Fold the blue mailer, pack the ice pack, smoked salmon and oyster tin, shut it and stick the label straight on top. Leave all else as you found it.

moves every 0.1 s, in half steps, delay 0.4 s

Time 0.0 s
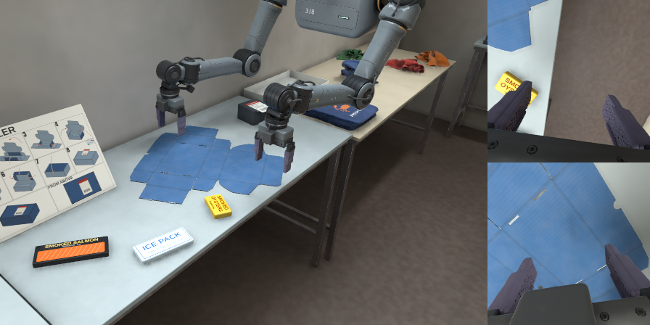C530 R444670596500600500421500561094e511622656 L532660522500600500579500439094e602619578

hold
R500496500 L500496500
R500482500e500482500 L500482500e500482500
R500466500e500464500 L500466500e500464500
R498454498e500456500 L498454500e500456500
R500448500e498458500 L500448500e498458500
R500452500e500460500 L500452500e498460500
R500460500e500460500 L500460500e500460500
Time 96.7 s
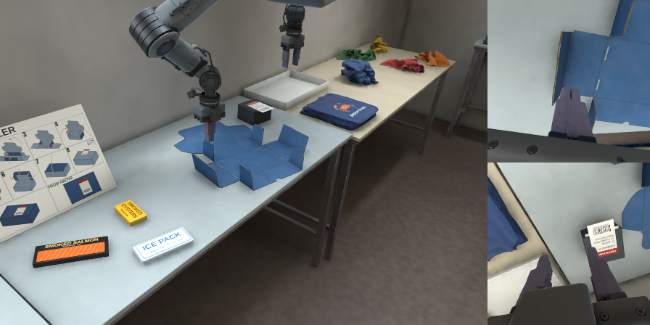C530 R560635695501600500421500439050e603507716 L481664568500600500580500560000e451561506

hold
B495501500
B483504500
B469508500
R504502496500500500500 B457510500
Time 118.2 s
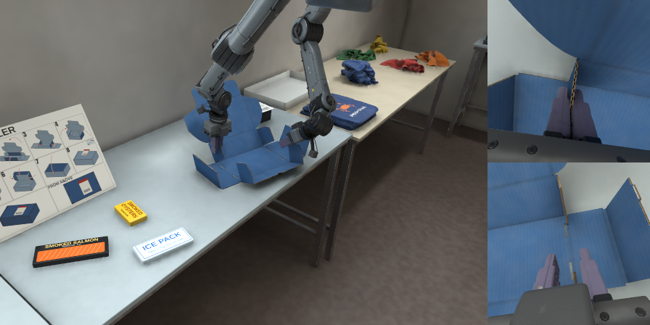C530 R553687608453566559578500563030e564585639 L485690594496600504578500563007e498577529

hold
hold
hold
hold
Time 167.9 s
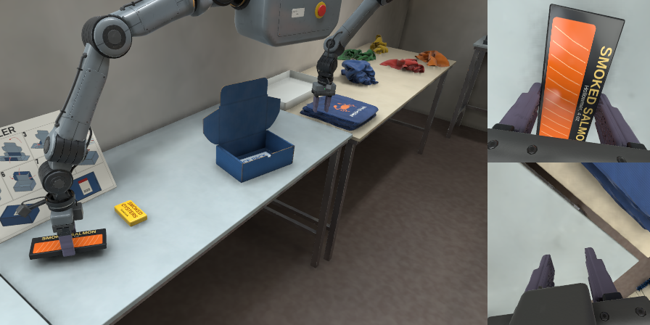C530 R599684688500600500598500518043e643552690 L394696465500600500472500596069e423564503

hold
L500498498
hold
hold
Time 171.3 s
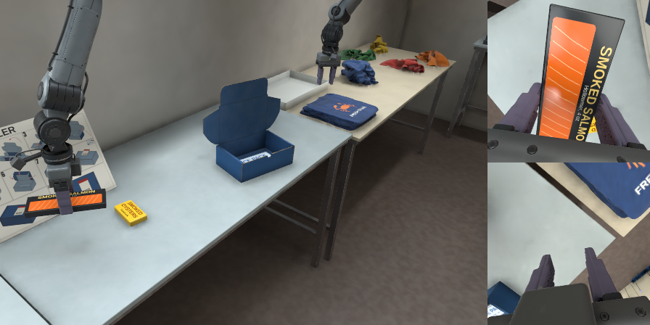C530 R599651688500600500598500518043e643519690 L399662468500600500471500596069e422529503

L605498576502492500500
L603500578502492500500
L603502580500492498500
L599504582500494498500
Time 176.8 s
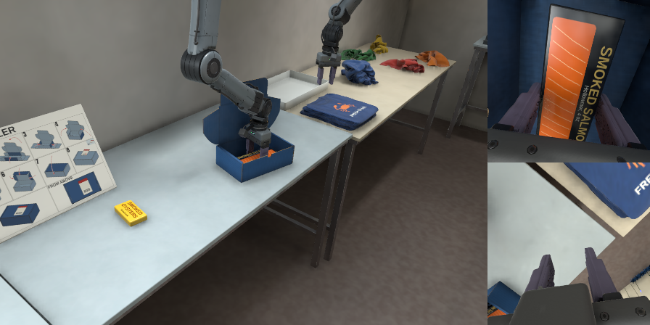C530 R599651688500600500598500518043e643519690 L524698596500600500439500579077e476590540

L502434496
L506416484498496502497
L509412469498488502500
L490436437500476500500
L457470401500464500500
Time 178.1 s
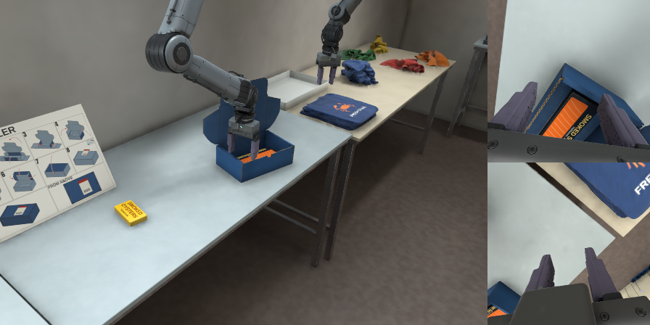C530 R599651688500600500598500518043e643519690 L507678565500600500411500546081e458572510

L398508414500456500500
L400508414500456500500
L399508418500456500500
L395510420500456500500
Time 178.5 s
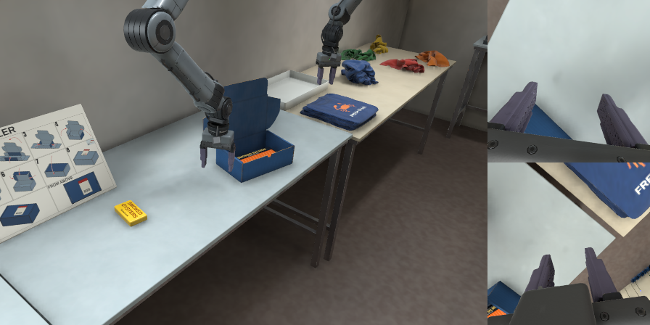C530 R599651688500600500598500518043e643519690 L486679545500600500401500515081e448557498

L393512421500458500500
L393514425500458500500
L391522437500458500500
L394532450500460500500
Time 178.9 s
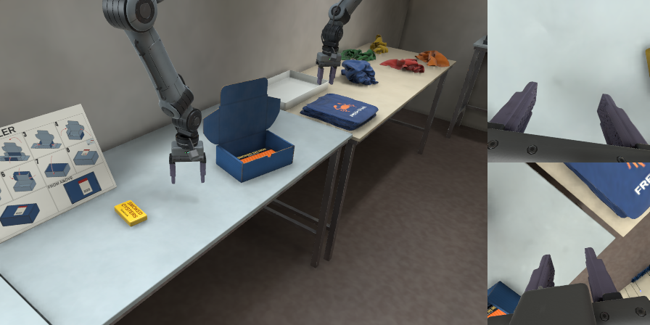C530 R599651688500600500598500518043e643519690 L464681525500600500402500481081e439544495

L416542476500464502500
L444548501498472500500
L473534511498484500500
L489512507
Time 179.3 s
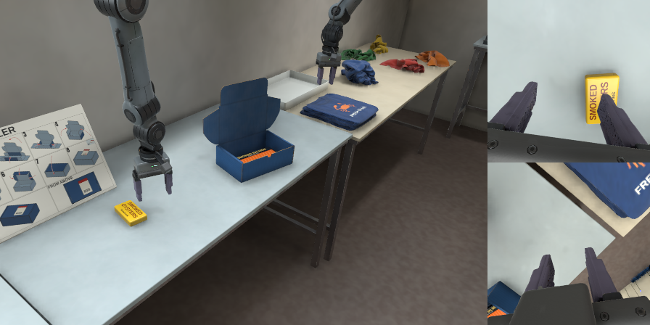C530 R599651688500600500598500518043e643519690 L440685509500600500413500451081e436540496

hold
hold
L495516506500506500500
L491534509500510500500
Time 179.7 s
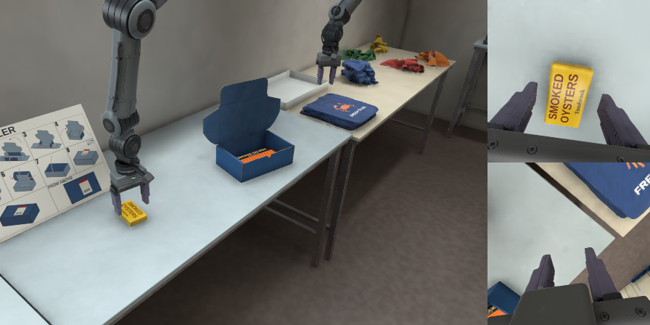C530 R599651688500600500598500518043e643519690 L426694507500600500426500433081e439549499

L495542510
L500538502500502500500
L500522498
hold
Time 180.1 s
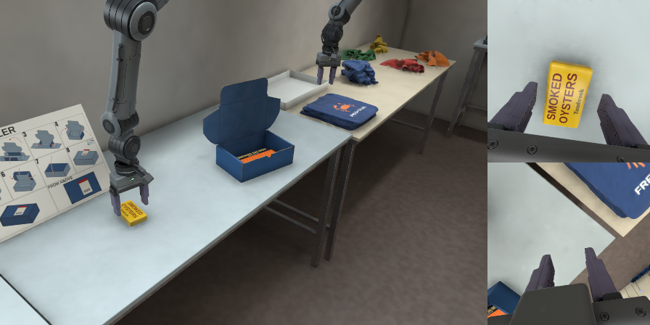C530 R599651688500600500598500518043e643519690 L425695507500600499424500435081e439551500

L500500500
L500500500500500500496
hold
hold
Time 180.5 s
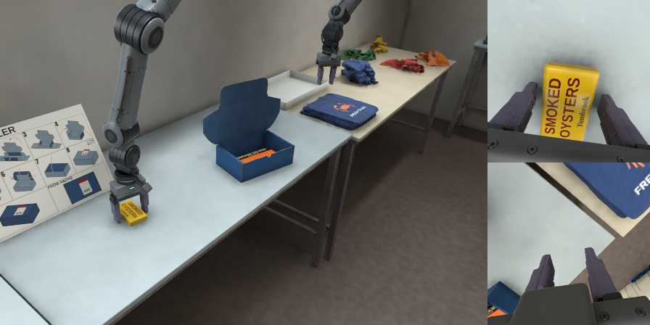C530 R599651688500600500598500518043e643519690 L425703508500600500423500437081e442559505

hold
L500500500500500500496
hold
L500500500500500500496
hold
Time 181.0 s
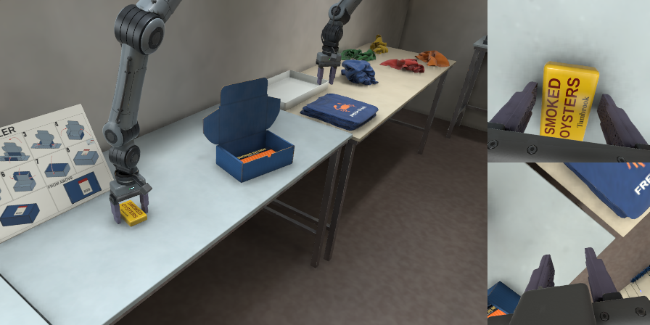C530 R599651688500600500598500518043e643519690 L424703508500600500423500437077e443559505

L500500500500500500496
hold
L500500500500500500496
hold
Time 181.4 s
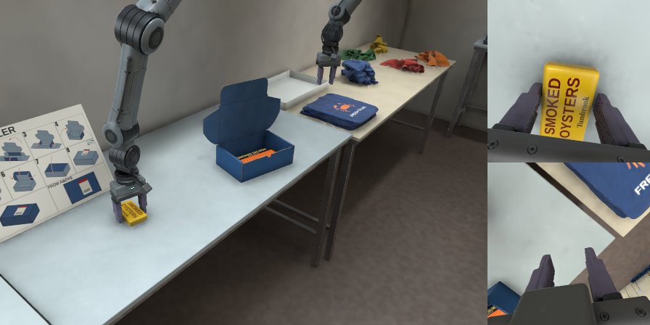C530 R599651688500600500598500518043e643519690 L424703508500600500423500437069e443559505

L500500500500500500496
hold
L500500500500500500496
hold
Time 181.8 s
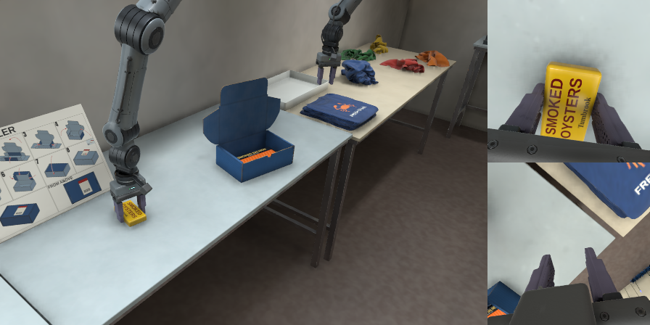C530 R599651688500600500598500518043e643519690 L425703508500600500423500437061e443559505

hold
L502468500500502500500
L510436503500506500500e465430467
L533422511500518500500
L568424525500530500500
L591428535500536500500
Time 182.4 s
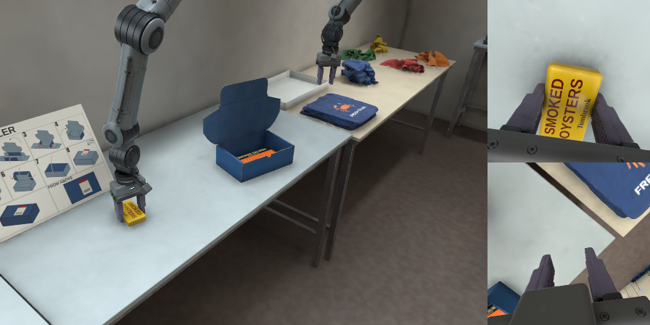C530 R599651688500600500598500518043e643519690 L424703508500600500423500437060e443559505

L594434543502540498500
L596444551502540498500
L601452556500538500500
L603460562500538500500
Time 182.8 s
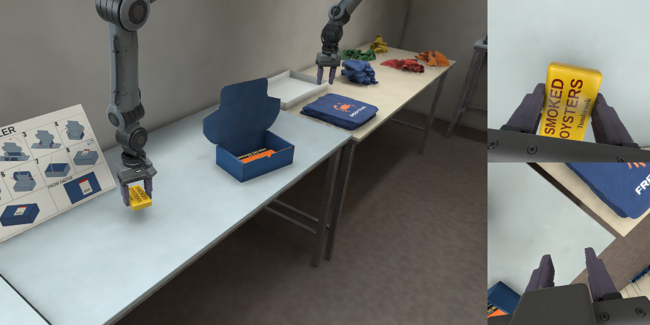C530 R599651688500600500598500518043e643519690 L433687511500600499415499448060e435543498

L600468566500540500500
L600476570500540500500
L599482574500538498500
L597488578502538498500
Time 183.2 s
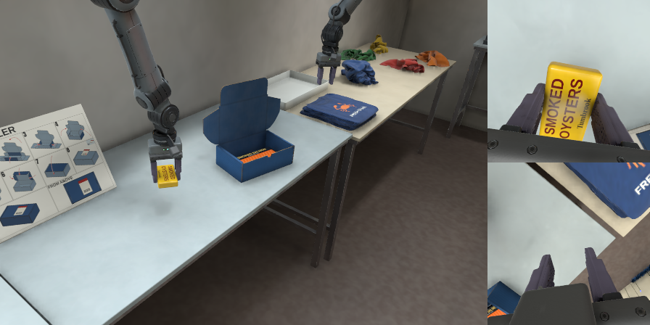C530 R599651688500600500598500518043e643519690 L454674522500600499403500476060e432535497

L593492581502540500500
L590496585500540500500e554580521
L590502589500540500500e553586537
L586508591500540500500
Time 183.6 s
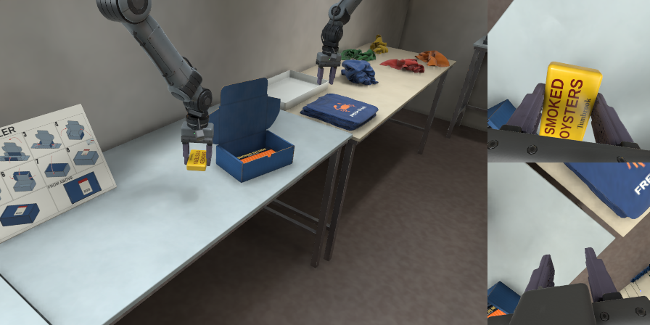C530 R599651688500600500598500518043e643519690 L476668537500600499400500506060e438543495

L582512590500540500500
R500500500 L577518594500540500500
L573524597500538500500
L567528597500538498500
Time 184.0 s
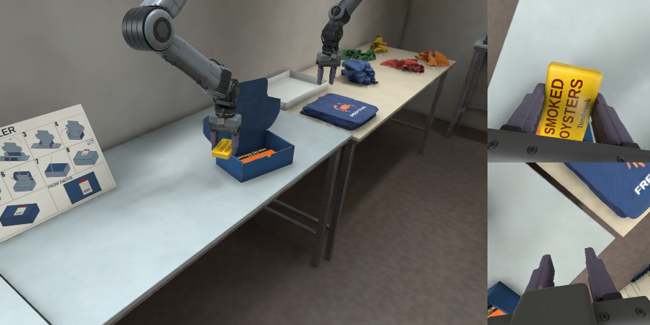C530 R599651688500600500598500518043e643519690 L496667556500600500407500536060e450560500

L560532590500536498500
L545532575500530500500
L531526557502522500500
L513514529500512498500
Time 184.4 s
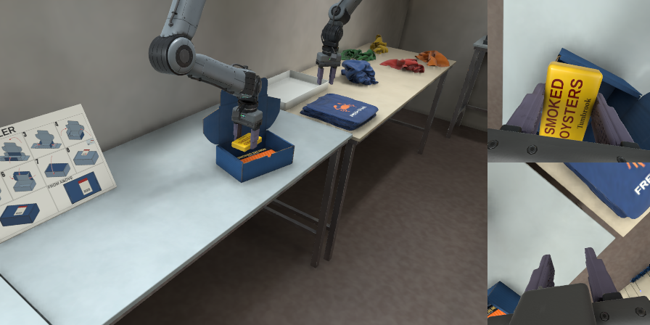C530 R599651688500600500598500518043e643519690 L514672577499600499421500562060e461578517

hold
L500500498500500500500
L500498500
hold
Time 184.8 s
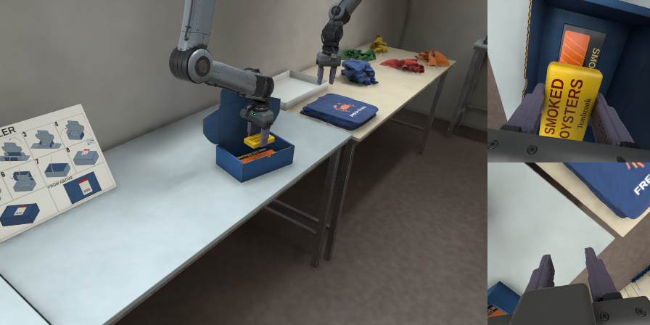C530 R599651688500600500598500518043e643519690 L524678595499600500438500579060e470587532

hold
hold
L500500498
L498500498
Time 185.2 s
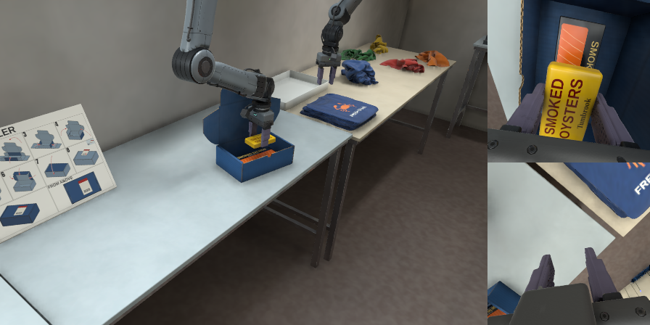C530 R599651688500600500598500518043e643519690 L525679596500600500439500580060e471588533

hold
L500500500
hold
hold
L498526502
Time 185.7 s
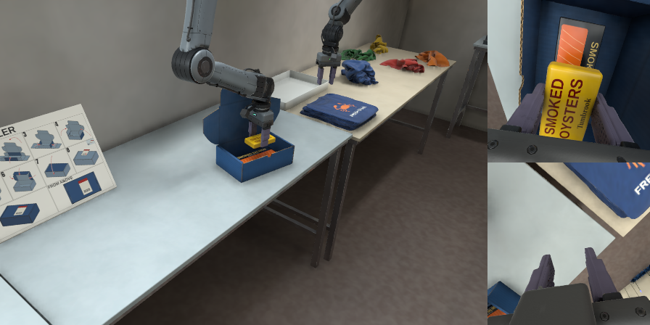C530 R599651688500600500598500518043e643519690 L524679595500600500439500579060e471587533

L496550504
L500552504
L500546502
L498538502
L498528500
L500514500
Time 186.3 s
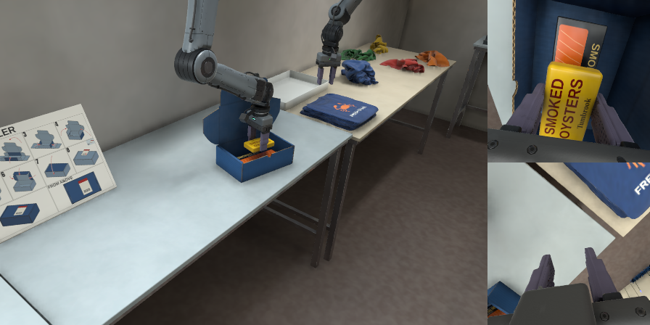C530 R599651688500600500598500518043e643519690 L524685596500600499439500579060e474588534

hold
hold
L500500500
hold
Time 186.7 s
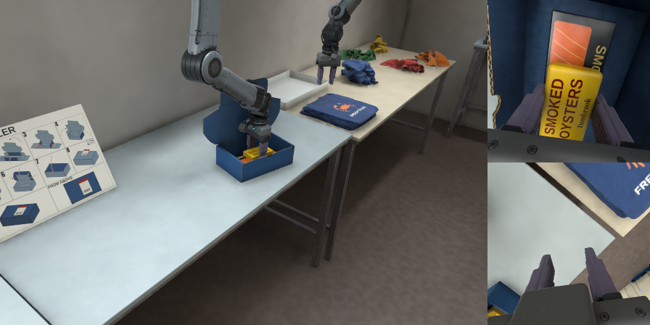C530 R599651688500600500598500518043e643519690 L524693596500600500439500579060e477589536

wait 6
L500500500500500500515
hold
hold
hold
hold
hold
R496500496500494500460 L500492500
R478504480500472500460 L502464498
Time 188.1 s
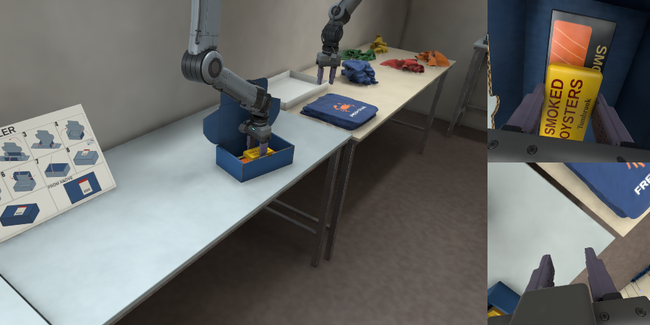C530 R599651688500600500598500518043e643519690 L524693596500600500439500579060e477589536

R461510464500452500460 L503436490500500500460
R454512457500444500463 L504418474500500500460
R452512457500440500500 L508410457500500500460
R452510457500440500500 L504412434
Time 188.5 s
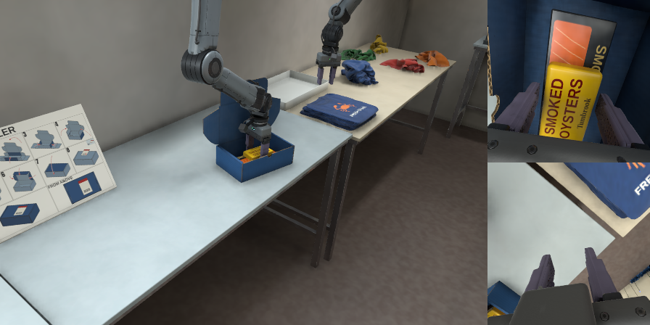C530 R599651688500600500598500520043e643519690 L524693596500600500439500579075e477589536

R452510455500440500500 L492422415
R452510457500440500500 L467440406500500500460
R454512457500442498500 L438460408498500500460
R452512457500442500500 L413478419498500502465
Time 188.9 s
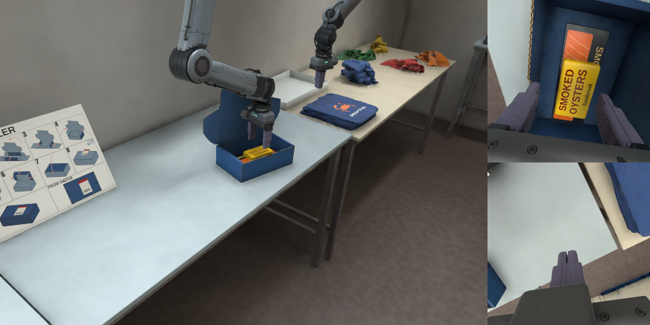C530 R590653679500600500582500558000e641527690 L525675591500600500439500579075e468586531

R452510457500440500500 L398492436
R454510457500440500500 L387502461500500500500
R452512457500440500500e462548502 L379504480e447414443
R454512459500440498500 L379504503e450432475
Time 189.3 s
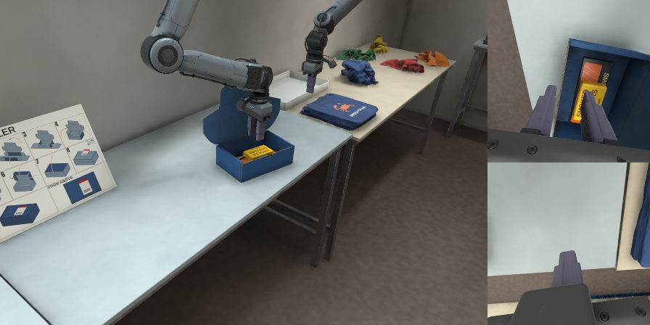C530 R579655669500600500547500588000e637537690 L519662572500600500439500579035e449578526

R454510459500440500500 L385504527
R454510457500442500500 L405502553
R456510458500442498500 L427502573
R457508462500446500500 L451502576
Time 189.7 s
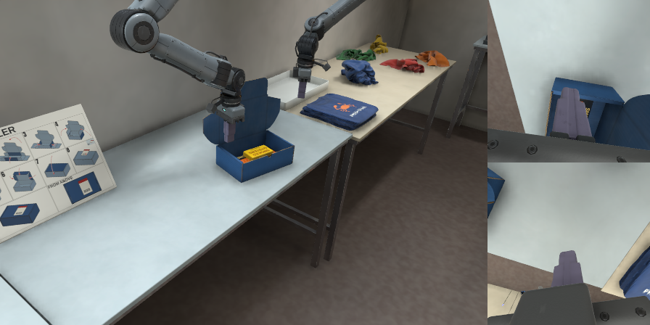C530 R569658659500600500503500600000e631548689 L494661561500600500439500579000e436560511

R465508467500454500500 L472500558
R482506480500474500500 L491500529
R493502493
hold
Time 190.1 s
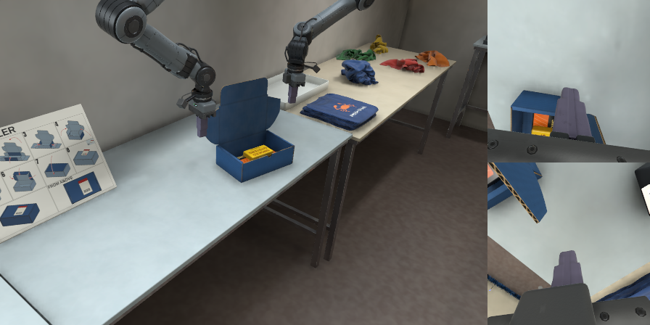C530 R558660650500600500458500591000e620559689 L472662572500600500439500579000e430556513

L502500500
hold
R496500500 L504500504
R481500492 L515500515
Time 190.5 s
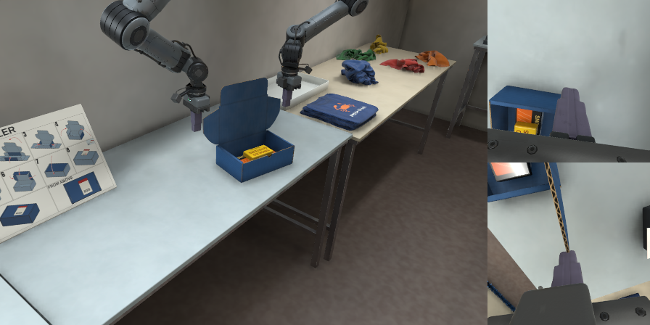C530 R553661645500600500439499579000e615563688 L468662580500600500439500579000e431560518

R469500485 L524500524
R481500484 L521502514
R500500484 L518502498
R505502470498498500500 L531502487
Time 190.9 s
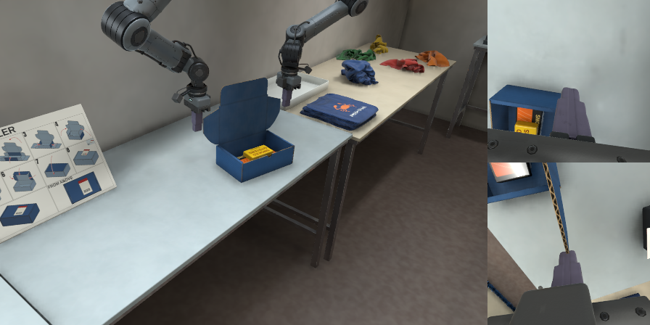C530 R553661645500600500439500580000e615564688 L469662581500600499439500579000e431561518

R506502458e493510493 L542504482
R505504448 L550506483
R499506446 L554508485
R496508439502500502500 L559508490504500500500
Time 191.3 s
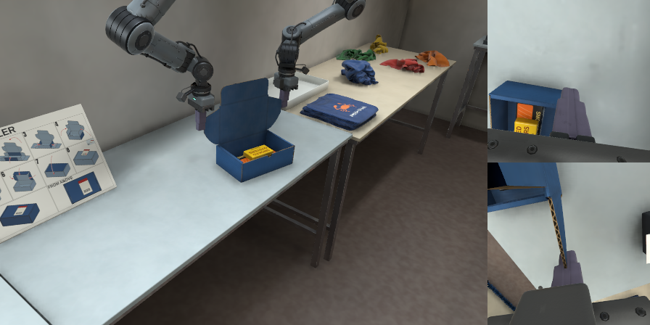C530 R551661642500600501439499579000e612567686 L472662582499600499439500579000e433564519

R486508436506500505500 L565506496506500505500
R473506445509502507500 L561504510509500507500
R464504458513502509500 L554502523513500509500
R457502464515500511500 L546502528515500511500
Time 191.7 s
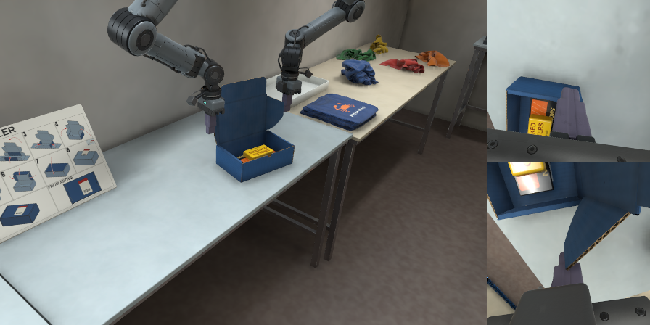C530 R552662632500600500439500579000e611569684 L482663578500600500439500579000e435564517

R453500471517498512500 L539500536517500514500
R454490482515500511500 L528494539515500511500
R473460489507500507500 L514478525509500507500
R490432495502498502510 L505462509
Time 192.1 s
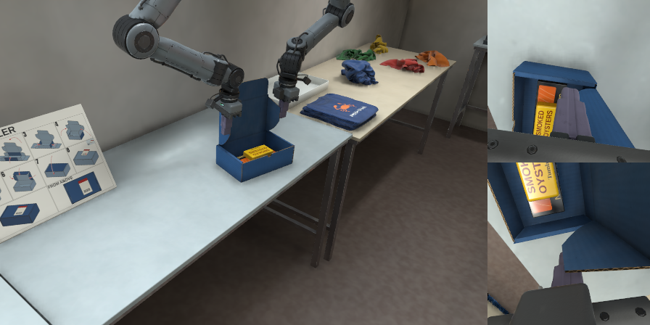C530 R546663620494599508440490579000e601574682 L495664581494600508439490579000e435568524

R498418496498492498508 L504452502
R492414497496482496500 L498446502500502498540
R488422497495466491500 L488446501498506498540
R484434498495456489500 L482456500498510496540
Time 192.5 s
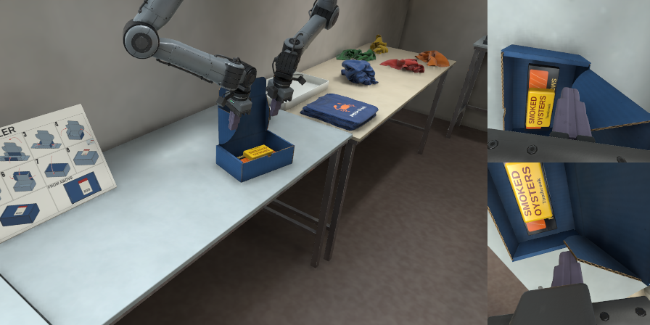C530 R538657617487598517440479577000e587577682 L500660587487598516441479578000e433575546

R490452499497462492500 L480476500499512494540e481472408
R492466499497470494500 L476492498497514494540e501472365
R490470501497474494500 L472498499499514494537e515470367
R490470499497474494500 L472498499499514494500e521468387
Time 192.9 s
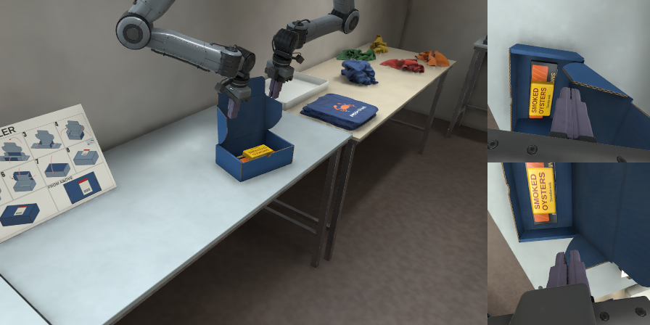C530 R536639616490599511426485565006e605578674 L499649588489598516443480580008e427571555

R488468501496472496500 L468500499499516494500e520468414
R486466503497472494500 L466500499499518494500e516474439
R486466501499472494500 L466500497497518492500e514484457
R471468507497470494500 L462500496497520492500e504488476
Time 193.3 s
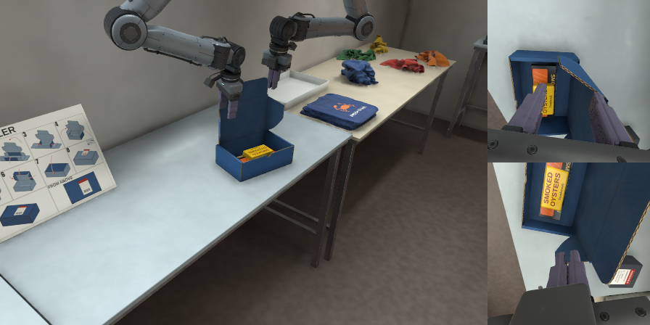C530 R534631616493600506412491547006e616581658 L494647587496599515451485586065e427565531

R446470523497470494500 L456502498497524490500e488486495
R433478526497476494500 L454500496495524489500e479484506
R435492526 L460500496495520491500
R456502520 L474500498496514496500
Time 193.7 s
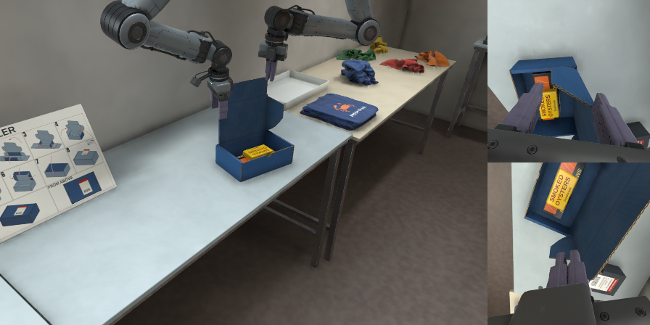C530 R531624616497600502404496526006e618583645 L486647586503599513462489592066e431560516

R481502510
hold
hold
hold
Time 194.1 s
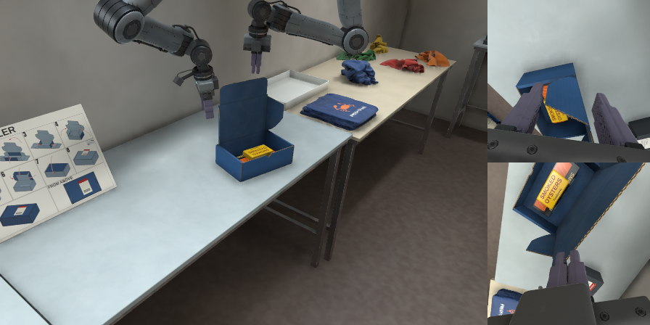C530 R518620621500600499401501513006e605588632 L477647585512599509477494597066e428556516

hold
hold
L502502502
hold
hold
